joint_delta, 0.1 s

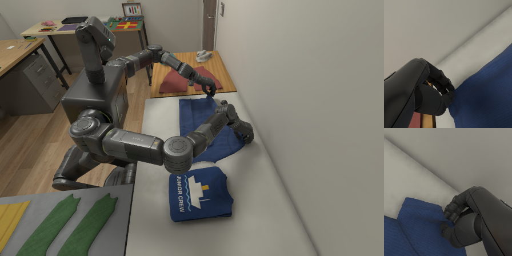R joints 98 22 -95 74 -124 62 -118, 681 -86 14, 2 0 -100, 100 1 2, 9, tips 16 39 121, 21 61 123, 4 65 124, -12 63 122, -28 65 110. L joints 89 61 -84 117 39 -64 67, 567 248 51, 24 0 -97, -97 0 -24, 0, tips 16 -46 121, 20 -59 126, 5 -55 125, -12 -51 122, -28 -53 109. Torso joints 180. Base. Camera 403 -666 709, 3 70 -72, 100 -7 -2

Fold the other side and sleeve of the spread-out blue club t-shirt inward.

R500502499508499504505495t500503499i500497500m500499500r500499500l500498500 L500500500500500500500501t502479489i500519493m500507497r500500500l500500500 B500500500
